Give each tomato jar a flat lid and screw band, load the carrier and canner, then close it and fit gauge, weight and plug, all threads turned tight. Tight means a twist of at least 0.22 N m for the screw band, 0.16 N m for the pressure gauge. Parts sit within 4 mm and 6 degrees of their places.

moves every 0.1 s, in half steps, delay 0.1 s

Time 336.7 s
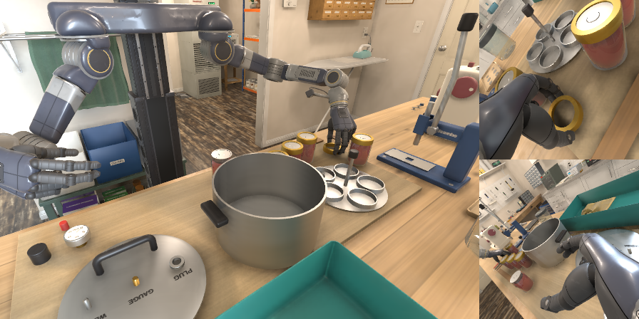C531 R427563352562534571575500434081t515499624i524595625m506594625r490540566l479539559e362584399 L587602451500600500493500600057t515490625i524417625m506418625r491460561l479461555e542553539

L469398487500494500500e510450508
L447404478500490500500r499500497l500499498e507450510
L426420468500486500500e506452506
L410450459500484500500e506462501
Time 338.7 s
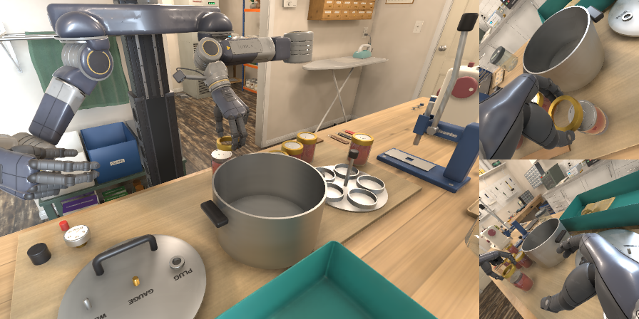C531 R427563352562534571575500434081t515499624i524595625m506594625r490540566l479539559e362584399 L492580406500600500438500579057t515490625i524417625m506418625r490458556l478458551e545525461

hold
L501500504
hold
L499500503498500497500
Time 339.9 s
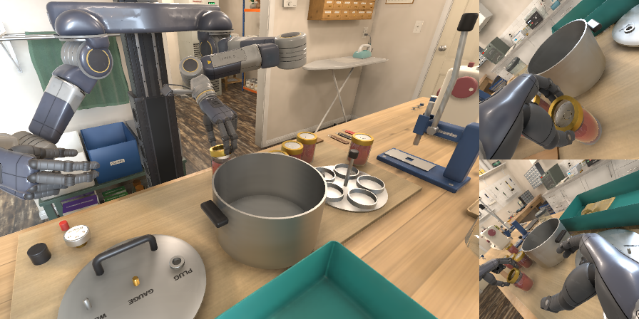C531 R427563352562534571575500434081t515499624i524595625m506594625r490540566l479539559e362584399 L490584406512598485439520577057t515490625i524417625m506418625r490458556l478458551e541526456

L507508496521500517500e519506526
L505508497518500517500e517508522
L503508501511500509500
L499508503505502504500
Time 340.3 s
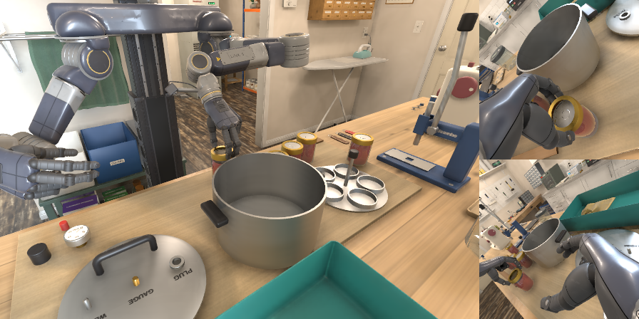C531 R427563352562534571575500434081t515499624i524595625m506594625r490540566l479539559e362584399 L490586406501600499437501578057t515490624i524417625m506418625r490458556l478458551e544527459

L498506504
hold
hold
hold
L499506503500546500500t501472495i499515498m500514497
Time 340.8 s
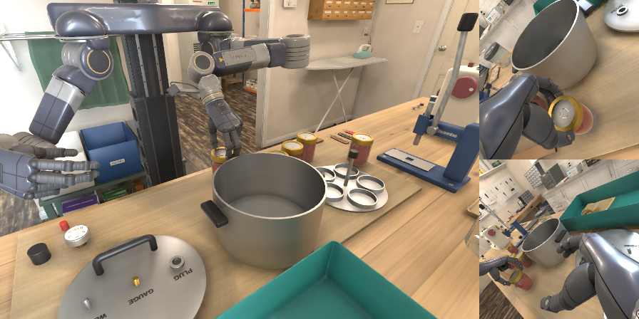C531 R427563352562534571575500434081t515499624i524595625m506594625r490540566l479539559e362584399 L490587406500600500438500579057t515490624i524417625m506418625r490458556l478458551e544528460

L499510503502592499500t502471495e552496595
L500510507502604499500r500499499e545490604
L500512507501596502500l500500499e531490590
L500514507501588502500e516480567
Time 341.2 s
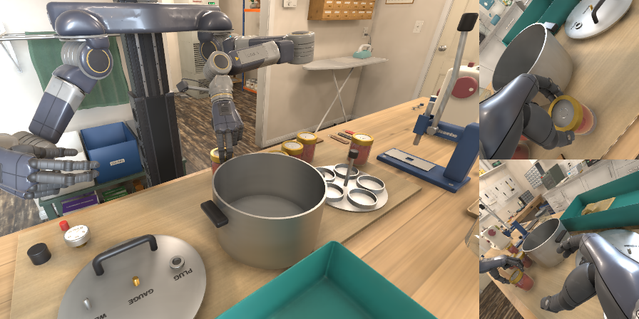C531 R427563352562534571575500434081t515499624i524595625m506594625r490540566l479539559e362584399 L490587405501600500494500600057t515489624i524417625m506418625r490457556l478458551e553525479

L500512507503578501500
L500512507503570501500
L500512507501570502500
L500512507503572501500e504542499
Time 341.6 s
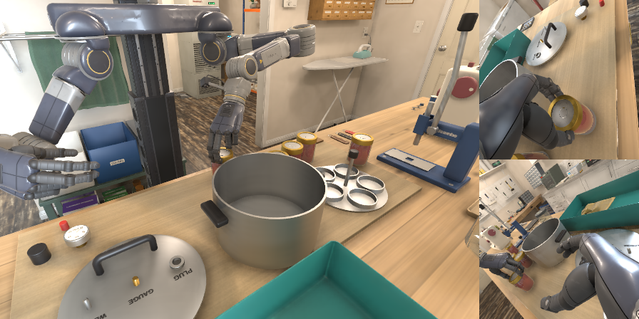C531 R427563352562534571575500434081t515499624i524595625m506594625r490540566l479539559e362584399 L490587405501600499549500587057t515489624i524417625m506418625r490457555l478458551e555525486

L500512507503574501500e501546483
L500512507503578501500e493552468
L500512507502590499500e486554450
L500512507502602499500e474542426
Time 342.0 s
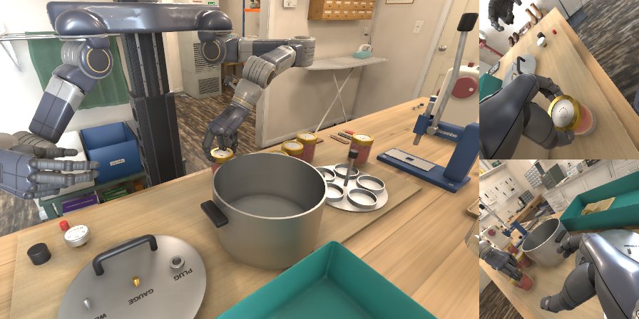C531 R427563352562534571575500434081t515499624i524595625m506594625r490540566l479539559e362584399 L490587405500600499588501548057t515489624i524417625m506418625r490457555l478458551e554535480

L500512507503610498500e464524411
L500510507503614498500e453510401
L502508506502616499500e444496398
L503504508502606499500t502478497i499512499m500511498e443492411
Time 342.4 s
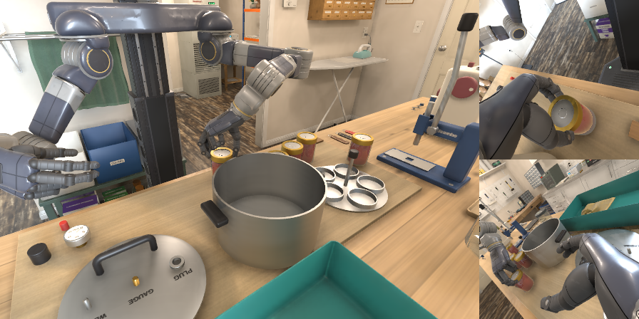C531 R427563352562534571575500434081t515499624i524595625m506594625r490540566l479539559e362584399 L489587405500600499595500468057t515489624i524417625m506418625r490457555l478458551e544537460

L503502508502566499500t501493500i500504500m500504500e462494446
L503502505502516499500t500501500i500499500m500499500
L503502505501456497500t499502500i500498500m500498500
L504502507501410497500t500503500i500497500m500497500e548510572
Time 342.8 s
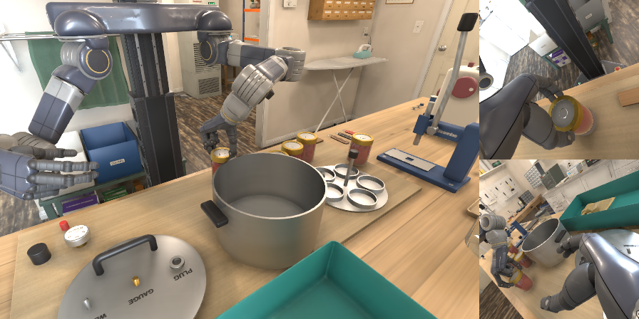C531 R427563352562534571575500434081t515499624i524595625m506594625r490540566l479539559e362584399 L489587405499600499580500439060t514491624i524416625m506417625r490457555l478458551e542537457

L503500505499392498500t501503500i500496500m500496500e554504592
L501498504499388498500t501510500i500490500m500489500r500502504l500501504e548498598
L499500506500390500500t500509500m500489500r500501503l500501503e538482590
L499500506498394501500t500506500i499495500m500494500r500502507l501502506
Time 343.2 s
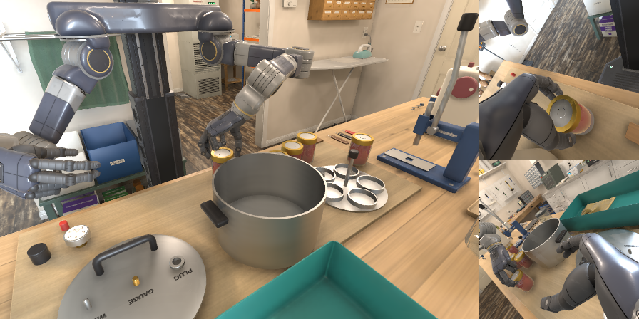C531 R427563352562534571575500434081t515499624i524595625m506594625r490540566l479539559e362584399 L490588406501600500599499515075t515498625i524408625m506408625r490458557l478459553e552535476

L499498503498406501500r500501504l500500503e517456558
L499498503498422501500l500499503e505430533
L499500503498428501500r500500502l500500502
L499500503498432501500e487414502
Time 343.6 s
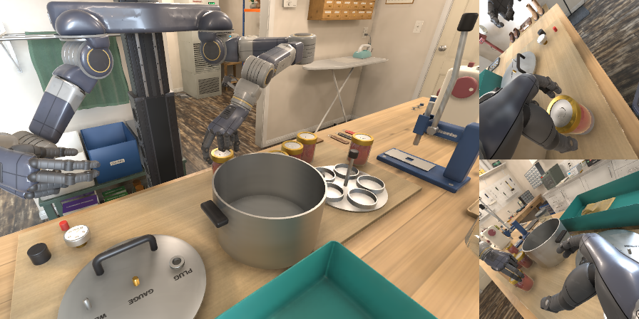C531 R427563352562534571575500434081t515499624i524595625m506594625r490540566l479539559e362584399 L490588406501600500568499573082t515502624i524405625m506405625r490459562l478459557e554521485

L498498504500438500500r500500502e490448492
L498500504500440500500r500500502l501500501e498508487
L498500501500436500500l501500501e504558478
L500498500497424499500r500500502e501582461
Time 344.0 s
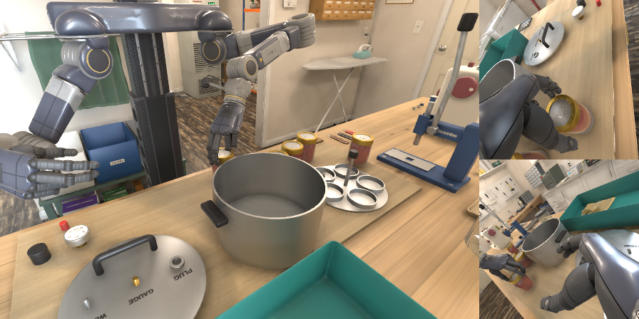C531 R427563352562534571575500434081t515499624i524595625m506594625r490540566l479539559e362584399 L490588406500600501528499596082t515502624i523405625m506405625r490459565l479460559e554520483

L502496499497412499500i500501500l500501501
L502496499499402498500t500491500i500510500m500509500
L500498500499394498500t500489500i500513500m500512500e448508386
L498498501499418498500t500489500i500512500m500512500
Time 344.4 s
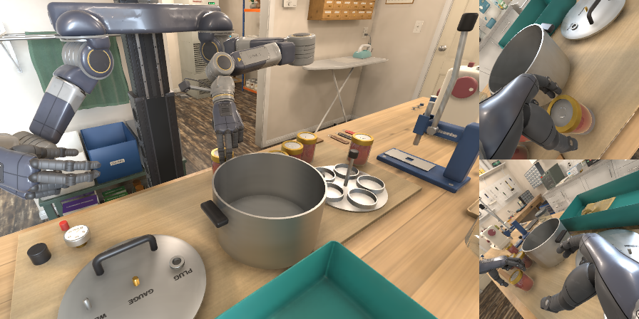C531 R427563352562534571575500434081t515499624i524595625m506594625r490540566l479539559e362584399 L490587406499600501461499592072t515497625i523411625m506410625r490459566l479461560e547528465

L499498503499462498500t500490500i500505500m500511500
Lt500501500i500501500m500501500
Lt502489500i500505500m500504499r500500498l500500499
L501500504502500499500t502478498i499510499m500509498r500500497l501500497
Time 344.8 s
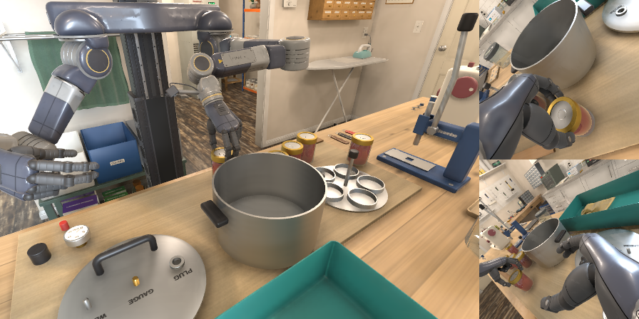C531 R427563352562534571575500434081t515499624i524595625m506594625r490540566l479539559e362584399 L490587406500600500438500578061t515493625i524417625m506417626r490459566l479461560e544529460

Lt502470496i499514499m500513497
L500504500500530500500i499515498r500500497l501499497
L501510502501576502500t502470495i499517498m500516497r500500497l501500497e541494579
L502512506503598501500m500515497l500500498e550488604
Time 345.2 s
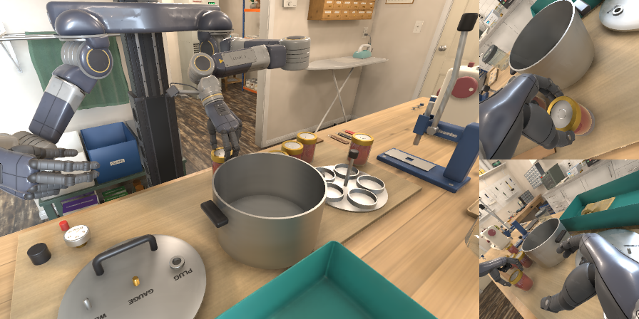C531 R427563352562534571575500434081t515499624i524595625m506594625r490540566l479539559e362583400 L490588405500600500452500588057t515490625i524418625m506418625r491459563l479461556e549528467

L501512509503600501500r499500497l500500498e536492597
L500514507503594501500l500500498e526478579
L502514506501582502500r500499497l500499498e511476553
L502514506501570502500
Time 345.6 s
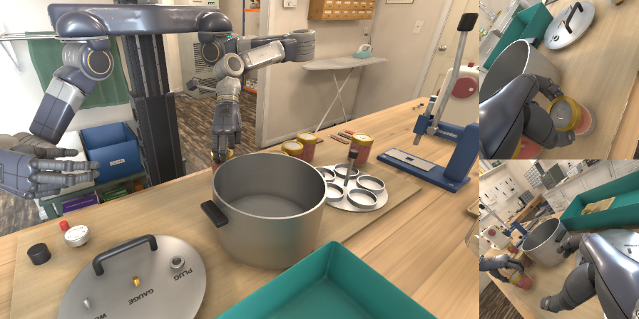C531 R427562352562534571575500434081t515499624i524595625m506594625r490540566l479539559e362584399 L490588405501600500521500598057t515490625i524418625m506418625r490460559l479461553e554522483

L502512506501566502500
L503512505503568501500i498516498r500499498l500499499
L503512505503570501500e502588496
L502512506503572501500e493616483
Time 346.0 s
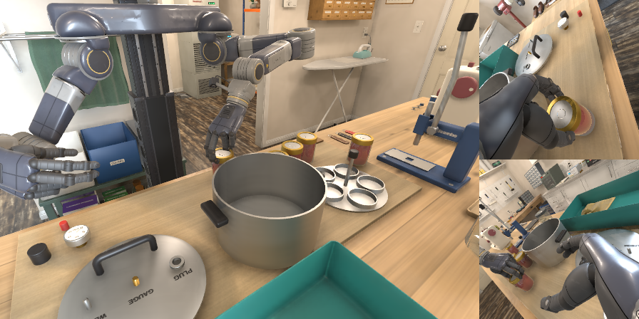C531 R427563352562534571575500434081t515499624i524595625m506594625r490540566l479539559e362584399 L490588405501600500566500575057t516490625i524418625m506418625r490458557l479459552e555532485

L502514506503582501500r499499499l500499499e482598462
L503512505502596499500e475554437
L502512503502608499500e468518416
L502512503502612499500e460500404
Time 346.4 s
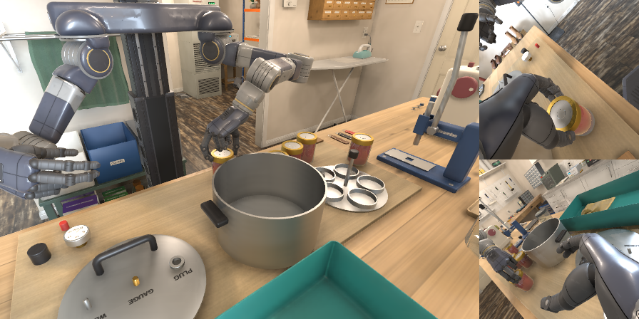C531 R427563352562534571575500434081t515499624i524595625m506594625r490540566l479539559e362584399 L490588405500600499598500520057t516490625i524418625m506418625r490457556l478458551e550544473

R515500512 L502510503502614499500e452480400
R540502531 L502506503502614499500e446474404
R563506552 L502490503502584499500
R582508565 L502462503500532500500
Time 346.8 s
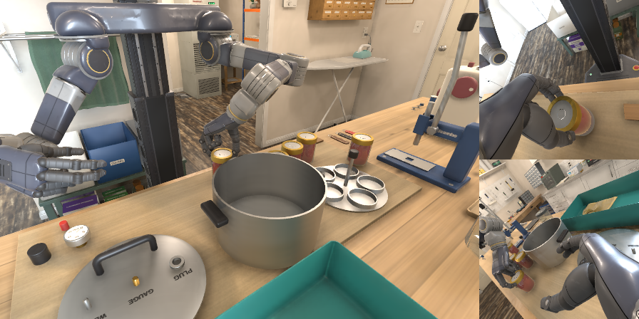C531 R432563356562534571575500434081t515499624i524595625m506594625r490540566l479539559e365588402 L490588406500600499582500442057t516490625i524418625m506418625r490457556l478458551e540540455

R592506573e528534532 L502440503500484500500t500470494e509470506
R593506578e527528530 L502434503500446500500
R592508576e531526528 L501442502500426500500e534492552
R592508573e533524524 L500450500500420500500e536498558
